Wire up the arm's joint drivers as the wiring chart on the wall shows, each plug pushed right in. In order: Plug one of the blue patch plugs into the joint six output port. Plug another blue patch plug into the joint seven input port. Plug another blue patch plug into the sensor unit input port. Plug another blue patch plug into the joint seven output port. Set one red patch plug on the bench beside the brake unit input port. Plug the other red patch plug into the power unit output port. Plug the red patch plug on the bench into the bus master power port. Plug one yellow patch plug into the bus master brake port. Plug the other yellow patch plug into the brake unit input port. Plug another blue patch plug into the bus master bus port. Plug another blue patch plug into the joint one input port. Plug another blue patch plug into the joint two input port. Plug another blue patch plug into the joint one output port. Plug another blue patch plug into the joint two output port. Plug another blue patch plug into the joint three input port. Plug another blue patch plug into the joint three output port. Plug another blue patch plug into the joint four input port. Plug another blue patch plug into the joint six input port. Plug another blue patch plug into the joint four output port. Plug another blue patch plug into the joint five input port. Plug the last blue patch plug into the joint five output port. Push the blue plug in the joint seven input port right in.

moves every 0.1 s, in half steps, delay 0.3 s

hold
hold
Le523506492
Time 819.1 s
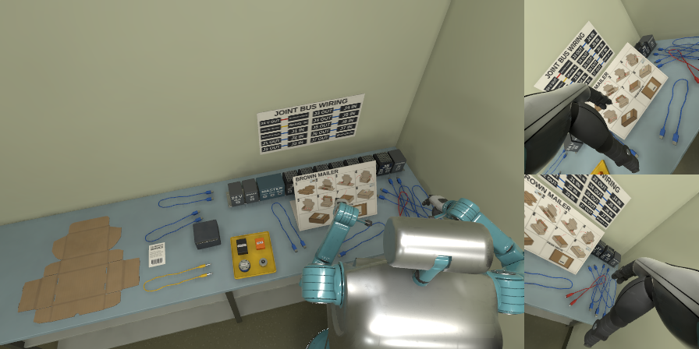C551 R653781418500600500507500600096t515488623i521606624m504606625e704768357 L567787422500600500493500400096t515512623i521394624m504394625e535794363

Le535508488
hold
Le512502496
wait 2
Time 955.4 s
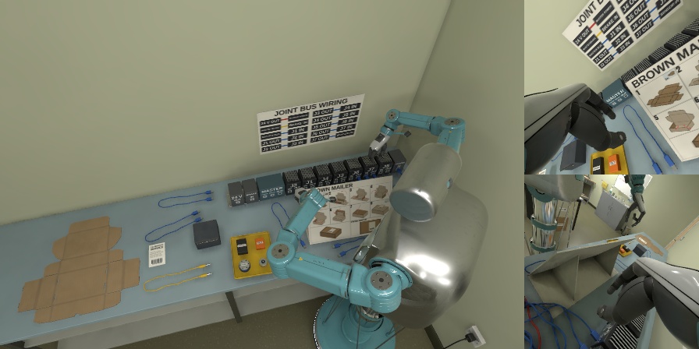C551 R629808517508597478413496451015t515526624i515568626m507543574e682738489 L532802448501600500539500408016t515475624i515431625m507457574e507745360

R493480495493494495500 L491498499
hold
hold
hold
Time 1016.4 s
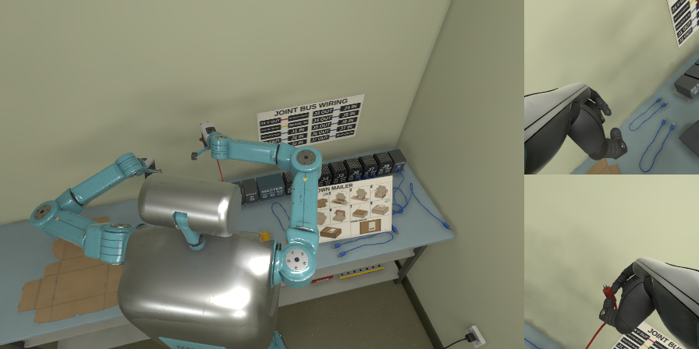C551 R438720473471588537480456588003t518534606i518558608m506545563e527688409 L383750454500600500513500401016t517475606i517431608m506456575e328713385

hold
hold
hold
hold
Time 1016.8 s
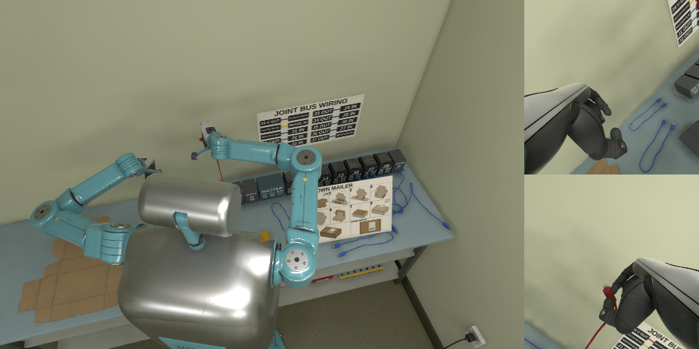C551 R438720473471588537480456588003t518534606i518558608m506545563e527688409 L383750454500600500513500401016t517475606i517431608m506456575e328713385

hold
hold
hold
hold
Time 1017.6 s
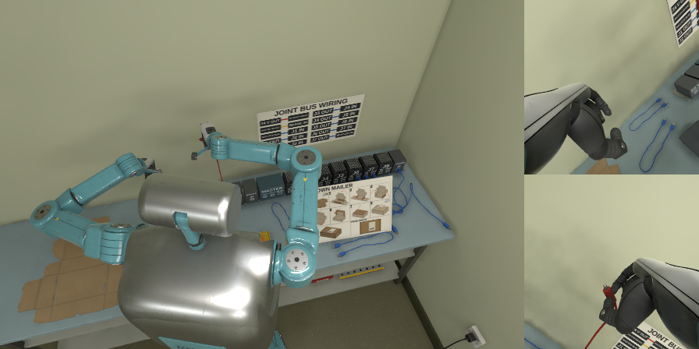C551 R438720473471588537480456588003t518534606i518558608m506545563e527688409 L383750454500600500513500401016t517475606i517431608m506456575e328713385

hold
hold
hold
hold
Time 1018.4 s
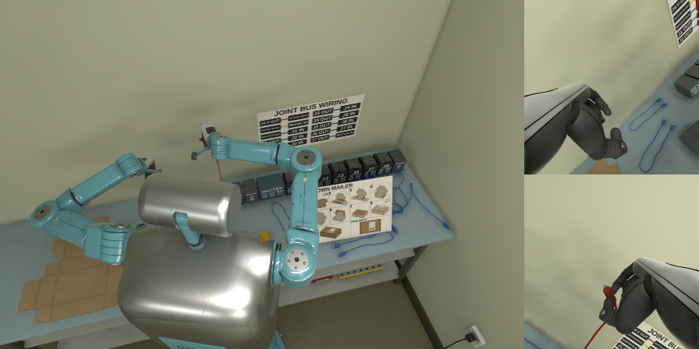C551 R438720473471588537480456588003t518534606i518558608m506545563e527688409 L383750454500600500513500401016t517475606i517431608m506456575e328713385

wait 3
R495502494
R492504487
R496508485498500499500
R504510483497502498500
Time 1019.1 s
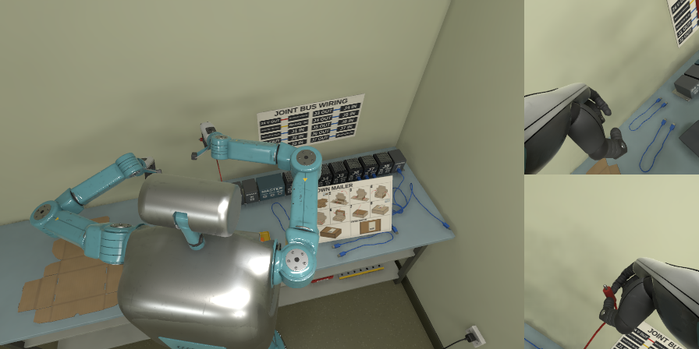C551 R438720473471588537480456588003t518534606i518558608m506545563e527688409 L383750454500600500513500401016t517475606i517431608m506456575e328713385

R518516486497506498500
R530520489496508499500
R546524498494510498500e525504496
R558524504494512498500e532502493
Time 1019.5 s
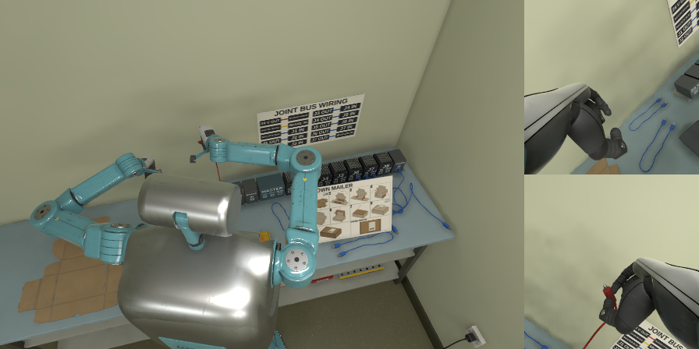C551 R438721470471589537480457588003t518534606i518558608m506545563e527689409 L383750454500600500513500401016t517475606i517431608m506456575e328713385

R566524510493514500500e539504491
R571526511493514500500e542510488
R574526513491514499500e544512487
R576528514491516499500e539506486
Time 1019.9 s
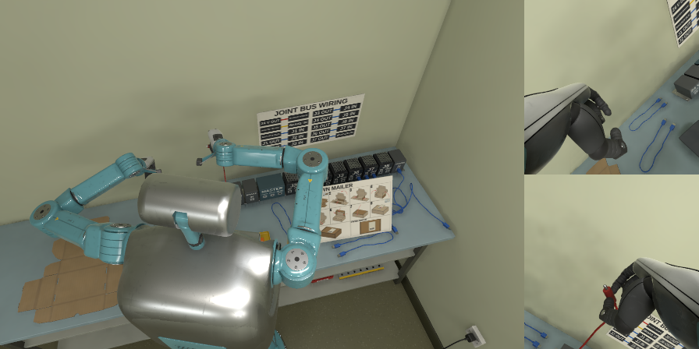C551 R447726469475590535487461591003t518534606i518558608m506545563e533690408 L383750454500600500513500401016t517475606i517431608m506456575e328713385

R576528517491516499500
R578528518490516500500
R579530519488518499500
R581530521488520499500
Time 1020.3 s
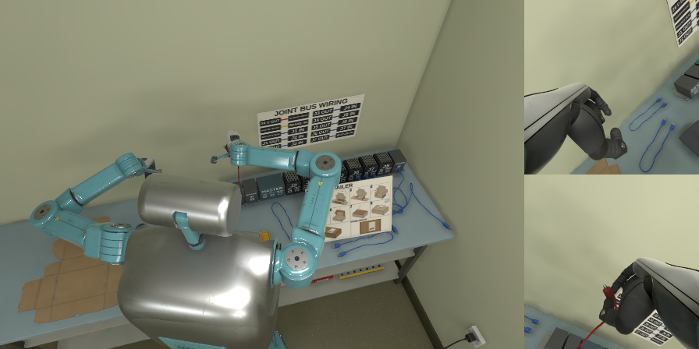C551 R463732471479592533497466594003t518534606i518558608m506545563e542692405 L383750454500600500513500401016t517475606i517431608m506456575e328713385

R581530521489520502500e532504483
R581530521489518502500
R583528522489518502500
R581532521489518502500
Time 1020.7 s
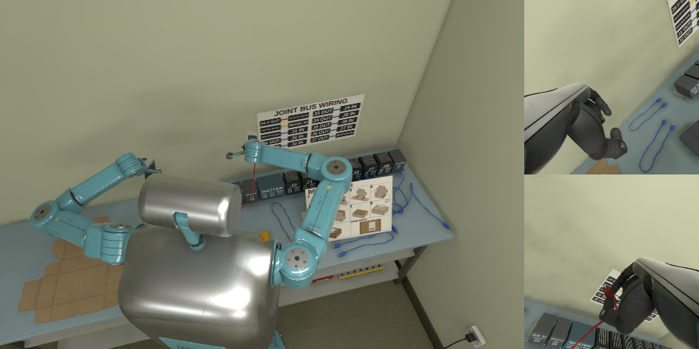C551 R480739475483595528509474596003t518534606i518558608m506545563e549695402 L383750454500600500513500401016t517475606i517431608m506456575e328713385

R579530519489518502500
R575528519489516502500
R564522516492514501500e514500490
R551518514494512501500
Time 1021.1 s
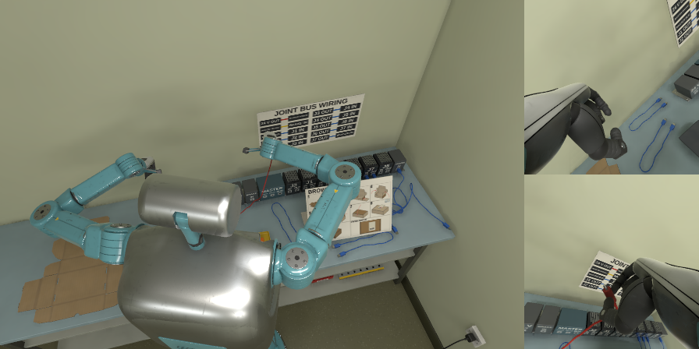C551 R498745480484596522523482596003t518534606i518558608m506545563e555697398 L383750454500600500513500401016t517475606i517431608m506456575e328713385

R536512508497510500500
R524508505497506500500
R512502504
R503500502
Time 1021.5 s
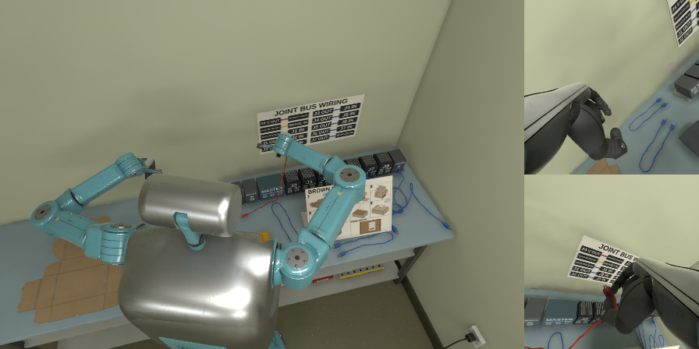C551 R512751483485597517533489594003t518534606i518558608m506545563e558698396 L383750454500600500513500401016t517475606i517431608m506456575e328714385

hold
hold
hold
hold
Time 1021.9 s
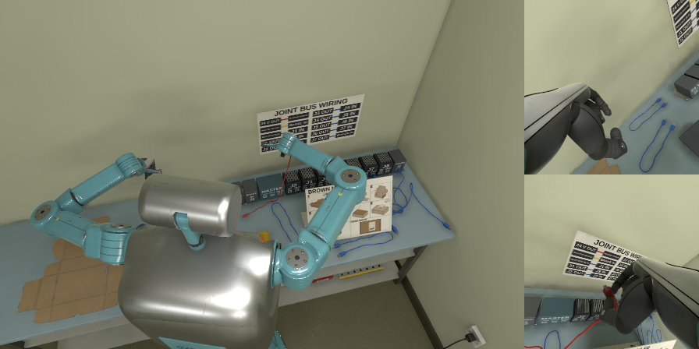C551 R515752484485598516536490593003t518534606i518558608m506545563e559698396 L383750454500600500513500401016t517475606i517431608m506456575e328714385

hold
R500500500
hold
R500506500e500514500 L500504500
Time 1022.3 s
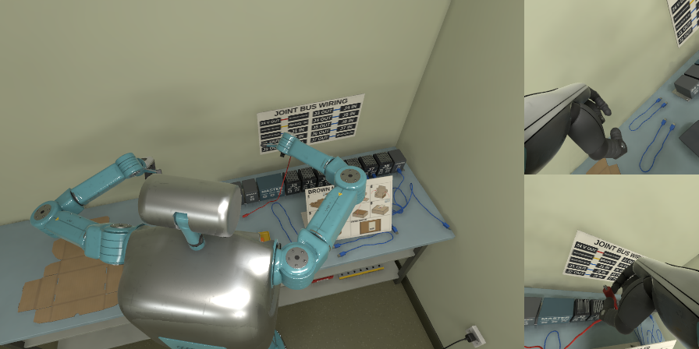C551 R515752484485598516536490593003t518534606i518558608m506545563e559698396 L383750454500600500513500401016t517475606i517431608m506456575e328714385

R500514500t501506498e502534497 L500514500e501516498
R501522498e502548497 L500522500e501528498
R500530500e501554498 L500530500e500536500
R500538500e501562498 L500538500e502544501
R499544502e501568498 L500544500e500546500
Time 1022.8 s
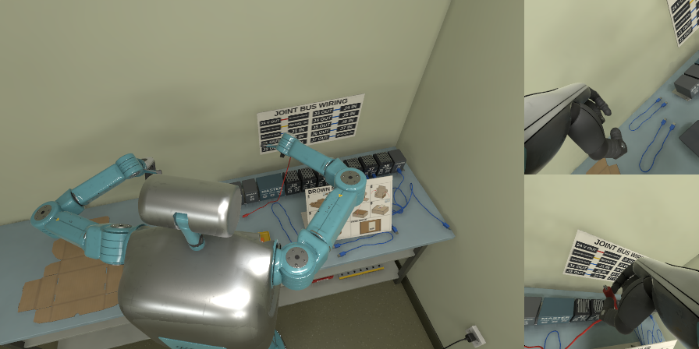C551 R515753484485598516536490593003t518534606i518558608m506545563e559702396 L383752454500600500513500401016t517475606i517431608m506456575e329715385

R500550500e498570499 L500550500e500548500
R500556500e498572499 L500554500e501550498
R500546500e498562499 L500546500e500546500
R500542500e500556500 L500542500e500544500
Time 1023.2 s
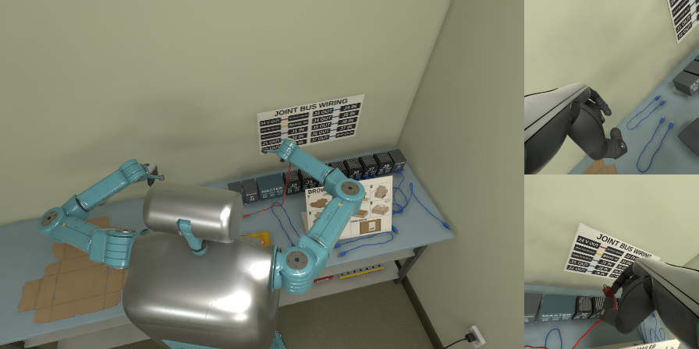C551 R515761484485598516536490593003t518534607i518558608m506545563e559715396 L383760454500600500513500401016t517475606i517431608m506456575e329724385

R500542500e500556500 L500542500e500544500
R500544500e500556500 L500544500e500544500
R499540502e499554502 L500540500e500544503
R500546500e499558502 L500544500e499546502
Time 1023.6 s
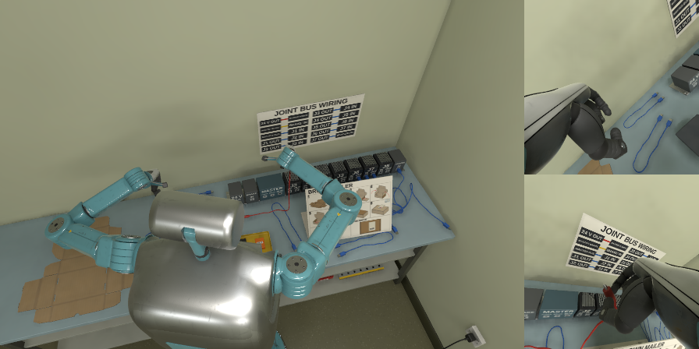C551 R515772484485598516536490593003t518534607i518558608m506545563e559729395 L383770454500600500513500401016t517475606i517431608m506456575e329734385

R500546500e500560500 L500548500e500546500
R500544500499500502500e500556500 L500544500e500544500
R500540500e499550502 L500540500e500542503
R500542500e499552502 L500542500e500542503
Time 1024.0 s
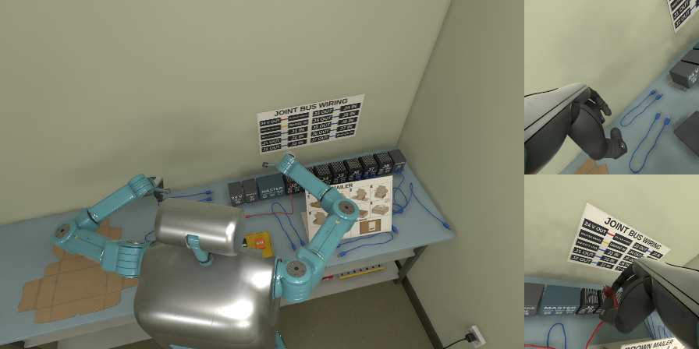C551 R515781484485598516536490593003t518534607i518558608m506545563e559741395 L383780454500600500513500401016t517475606i517431608m506456575e329744385

R500542500e499554502 L500542500e499540502
R500540500e500552503 L500540500e499540502
R500542500e500554503 L500540500e500542503
R502544501e500556503 L500544500e500542503
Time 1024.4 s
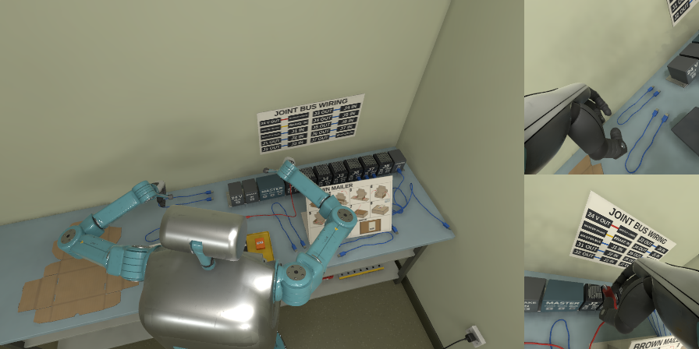C551 R515791484485598516536491593003t518534607i518558608m506545563e559753396 L383789454500600500513500401016t517475606i517431608m506456575e329753385

R500544500e500556503 L500544500e499542502
R500546500e499558502 L500546500e499544502
R500544500e499556502 L500544500e499540502
R500540500e499554502 L500540500e498538503
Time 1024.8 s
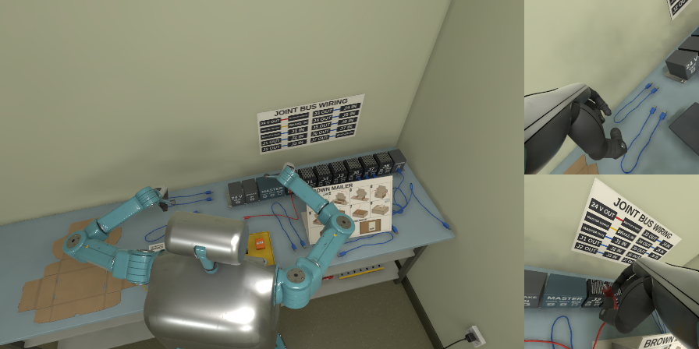C551 R515800484485598516536491593003t518534607i518558608m506545563e559764396 L383798454500600500513500401016t517475606i517431608m506456575e328762385

R500540500e499554504 L499540502e498538503
R500544500e499558504 L500544500e498540503
R500546500e498562503 L500546500e498540503
R500542500e498560503 L500542500e498538503
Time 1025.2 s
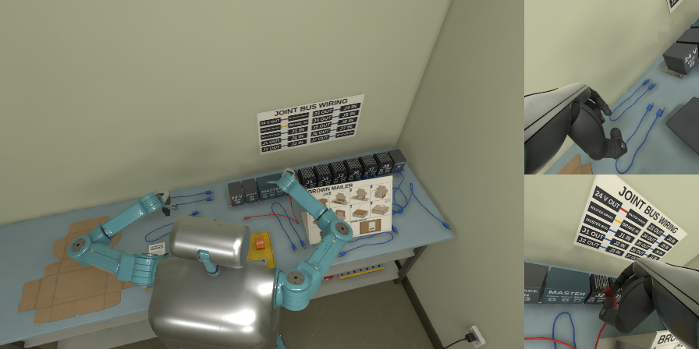C551 R515809484485598516536491593003t518534607i518558608m506545563e559776396 L383808454500600500513500401016t517475606i517431608m506456575e328771386

R500538500e497558505 L500538500e498536503
R498534499e497556505 L500534500e498534503
R500526500e497552505 L500526500e498530503
R500516500e495540504 L500518500e499520502
